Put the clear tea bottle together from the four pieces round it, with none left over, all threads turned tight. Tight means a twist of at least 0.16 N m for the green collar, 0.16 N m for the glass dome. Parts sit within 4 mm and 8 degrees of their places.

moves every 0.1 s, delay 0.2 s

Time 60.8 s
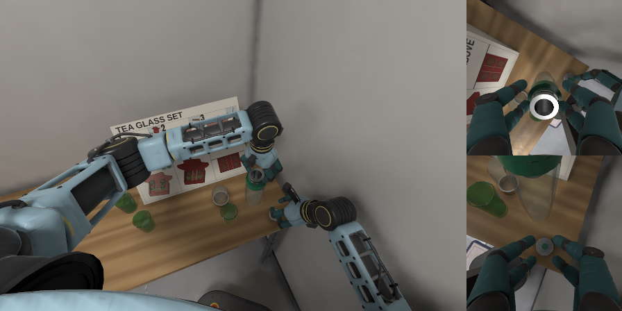C553 R531659317465585540574499567025t518479631i519521631m481520631r481479631e565614219 L514632338506599508576500434054t519536631i519465631m481470630r481530630e432583307 E516552

R492520507 Li500499500m500497501r500503501
R490522507 L498499499m500496501r500504501
R490521508 L497490498500502499500m500496500r500504501
R491518506t500505500i500496500m500496500r500504500 L494481497499507499500r500504500
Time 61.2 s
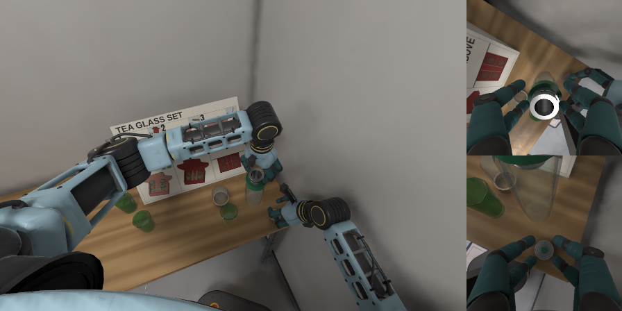C553 R529664320465585539574500567025t518479631i519521631m481520631r481479631e563615221 L513632338506599508576500435056t519536631i519464631m481467631r481532631e432583307 E516552

R494512503500499500500 L484477493496520500500r500503500e506485508
Rt500505500i500496500m500496500r500504500 L473480490494534500500t500503500i500496500m500496500r500505500
Rt500505500i500496500m500496500r500504500 L464490489493546501500m500496500
R498502498i500496500m500496500r500504500 L458503491494552501500i500497500
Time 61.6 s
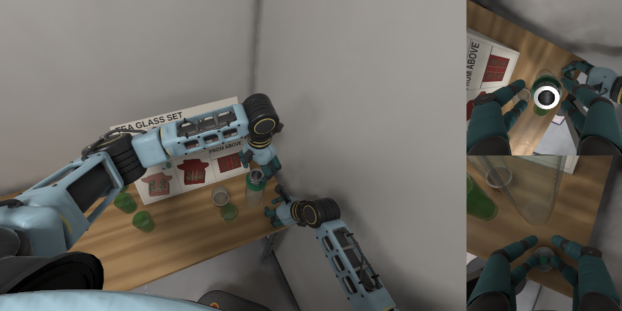C553 R527669321464585539574500568017t518484631i519517631m481517631r481483631e561615223 L510626336508600504562498422057t519537631i519463631m481464631r481537631e428580308 E516552

Ri500496500m500496500r500504500 L456519496496555501500
R498499499t500503499i500495499m500495499r500505499 L456533500498556502500
R498490499t500508497i500488495m500488495r500513495 L458545503501556502500
R499477499499502500500t500512494i500482491m500481491r500519491 L461550504503555502500e498503498
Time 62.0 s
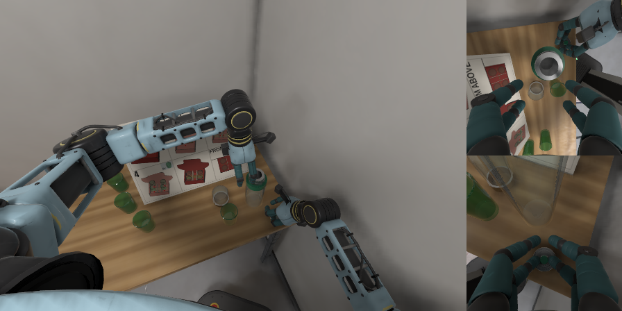C553 R527669322464585539574500568008t518488631i519513631m481514631r481486631e561615223 L496629334505600495505494400062t519539631i519461631m481461631r481539631e417579307 E516552

R500460497498506502500t500508496i500487494m500484493r500516493 L465552502505554501500e501504498
R500448496496510505500t500494503i500506504m500500501r500501501 L470549500505551501500e504504499
R500440496496512506500i500507504m500500501 L476541499505543500500
R499438498496513506500i500506503m500499501e505496518 L483531499504532500500
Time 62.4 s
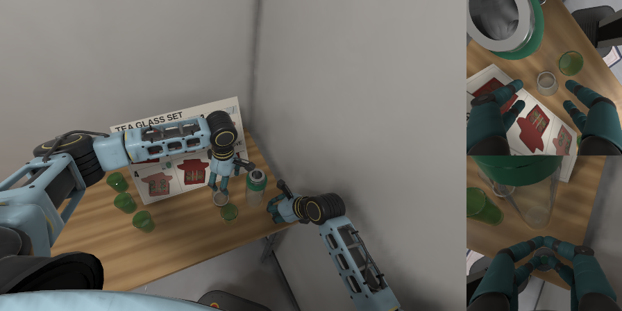C553 R528657321465585540577503563000t518493629i519506628m481513630r481487631e563615222 L485646335501600497445498417062t519539631i519461631m481461631r481539631e410579304 E516552

R495437503497512503500 L489518499502519500500
R489438508499512501500m500497500
R481441514502511499500r500503499
R474446519505512498500m500497499
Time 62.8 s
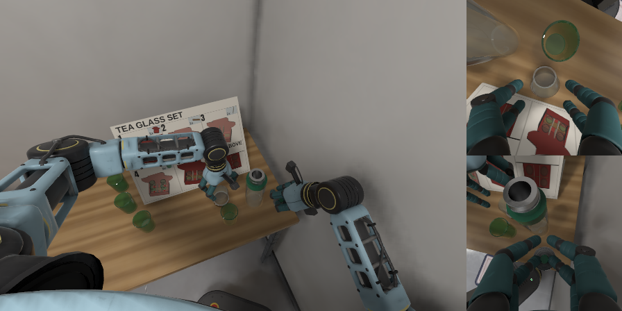C553 R527636322466584542586509551007t518488631i519512631m481514632r481486632e562614227 L481654336500600500423500437062t519539631i519461631m481461631r481539631e408580303 E516552

R466455525509512498500m500496499
R462466527512512498500r500504499
R464482525513510499500m500496498
R470496519511507500500
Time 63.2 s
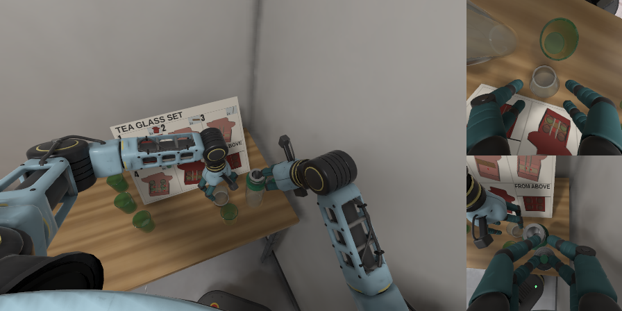C553 R518620330475581553592503539008t518488631i519512631m481513632r481486632e554613237 L481654336500600500423500437062t519539631i519461631m481461631r481539631e408580303 E516552

R481508511508504500500m500496498r500504498
R489514504r500505498
R496513500502501500500
Rm500495498r500505498
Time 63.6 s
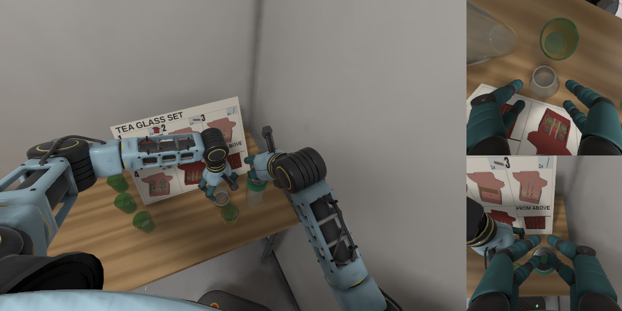C553 R511619335479575563595500533008t518488631i519512631m481513632r481487632e549613237 L481654335500600500423500437062t519539631i519461631m481461631r481539631e409580302 E516552

hold
R497502499
Rr500505498
Rr500506498
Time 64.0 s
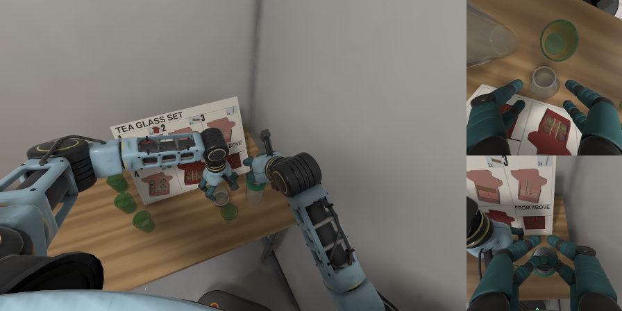C553 R511621336479574563595500532008t518488631i519512631m481513631r481487631e549613237 L481654335500600500423500437062t519539631i519461631m481461631r481539631e408580303 E516552

hold
Rm500494498
hold
Rm500494497r500506497
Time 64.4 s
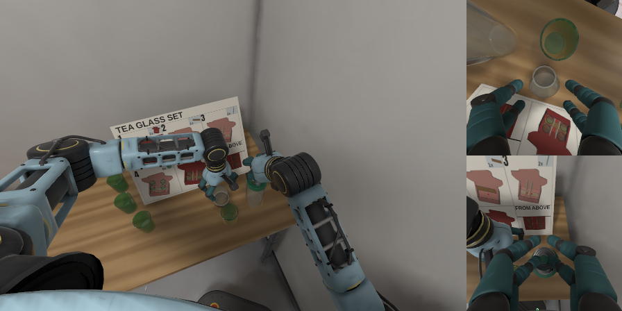C553 R511621336479574563595500532008t518488631i519512631m481513631r481487631e549613236 L481654335500600500423500437062t519539631i519461631m481461631r481539631e408580303 E516552

R499503497
R499505496r500507497
R499506496
R498506497m500493498
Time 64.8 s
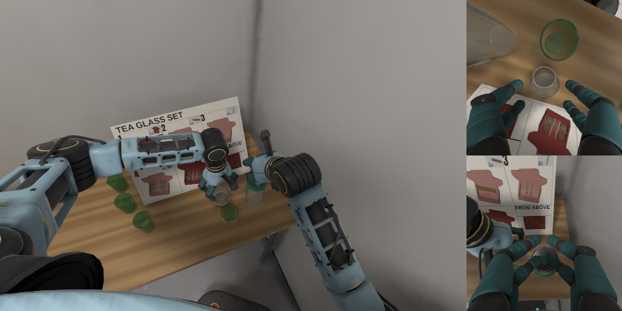C553 R511622335479574563595500532008t518488631i519512631m481513631r481487631e549613236 L481654335500600500423500437062t519539631i519461631m481461631r481539631e408580303 E516552

R498506497499500499500r500507498
R498505497497500499500
R498505498494500498500
R497504501491500497500
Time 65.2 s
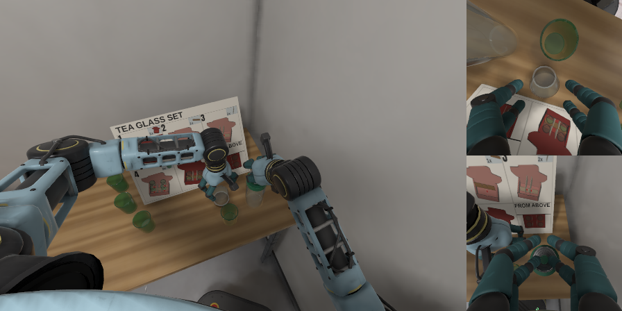C553 R511623335479576562595500532008t518488631i519512631m481513631r481487631e549614235 L481654335500600500423500437062t519539631i519461631m481461631r481539631e408580303 E516552

R496505503489499496500m500492498
R496505504488499495500r500508498
R497505502491500496500
R497505501m500492497r500508497
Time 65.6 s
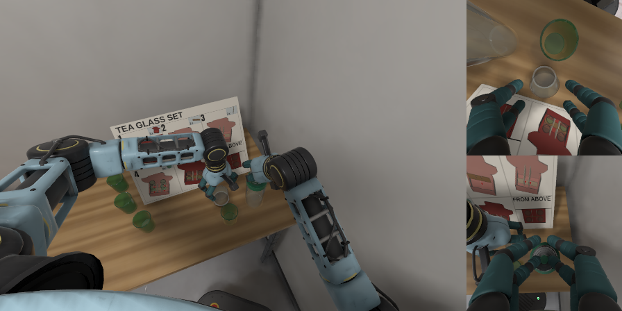C553 R511625336482583553595500532008t518488631i519512631m481513632r481487631e547611241 L481654335500600500423500437062t519539631i519461631m481461631r481539631e408580303 E516552

R498504499
hold
Rr500508497
hold
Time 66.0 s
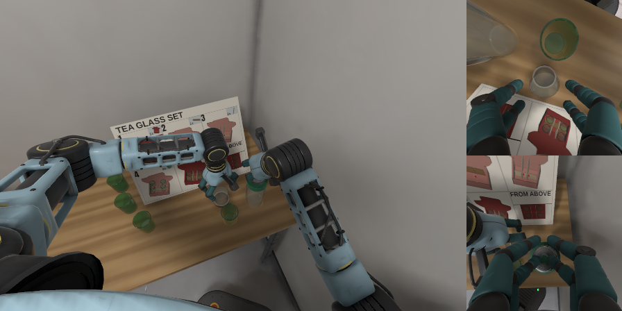C553 R511625336483585550595500532008t518488631i519512631m481513631r481487631e547610243 L481654335500600500423500437062t519539631i519461631m481461631r481539631e408580303 E516552

R498500499r500509497 L498500498
hold
Rr500509496
Rm500492496
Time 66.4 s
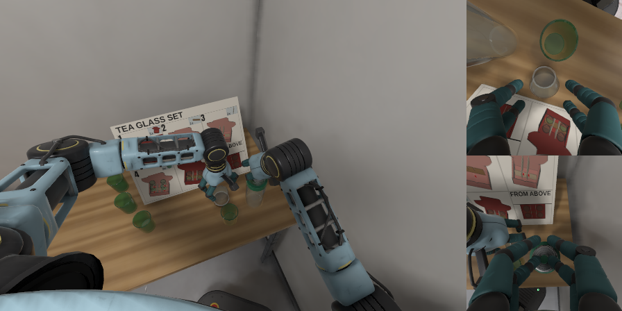C553 R511625336483585550595500532008t518488631i519512631m481512631r481487632e546610243 L481654335500600500423500437062t519539631i519461631m481461631r481539631e408580303 E516552

hold
hold
hold
Rm500491497
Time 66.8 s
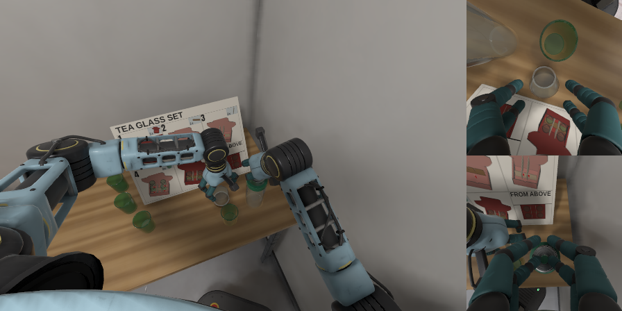C553 R511625336483585550595500532008t518488631i519512631m481513631r481488631e546610243 L481654335500600500423500437062t519539631i519461631m481461631r481539631e408580302 E516552

Rr500509497 Le521496511
L498501499e521490514
Rm500490497 Le521490514
hold
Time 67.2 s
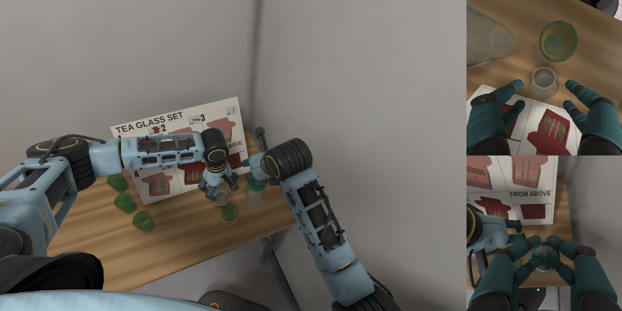C553 R511625336483585550595500532008t518488631i519512631m481513631r481488631e546610243 L481654335500600500423500437062t519539631i519461631m481461631r481539631e408578304 E516552

hold
Rr500510496
Rm500490496
hold
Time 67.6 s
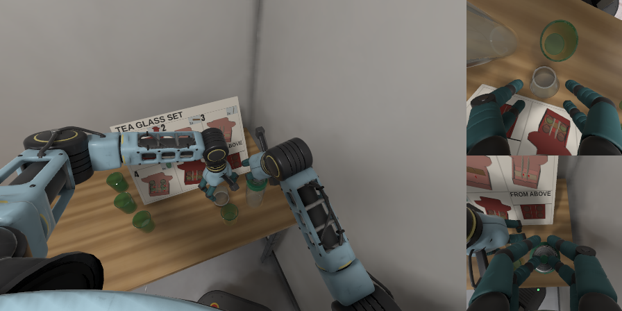C553 R511625336483585550595500532008t518488631i519512631m481513631r481487631e546610243 L481654335500600500423500437062t519539631i519461631m481461631r481539631e408576305 E516552

hold
R498501498500498500500t500493500i500508500m500498497r500502497 L498508498
Rm500500497r500501497 L498516498
Rm500501497r500500497 L498523498
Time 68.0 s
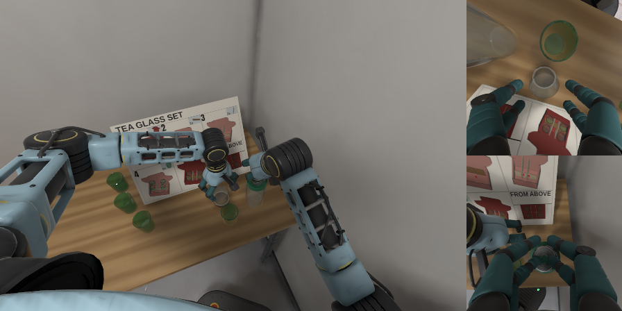C553 R511625336483585550595500532011t518486632i519513631m481513631r481487631e546610243 L481654335500600500423500437062t519539631i519461631m481461631r481539631e409576305 E516552

R498501499500499499500m500501498r500499498 L498525498t500495500i500505500m500505500r500495500
Ri500501500m500502499r500498499 L497524499
Rm500502500r500497500 L497522498t500495500i500505500m500505500r500495500
Rm500504502r500496502 L498515498t500495500i500505500m500505500r500495500
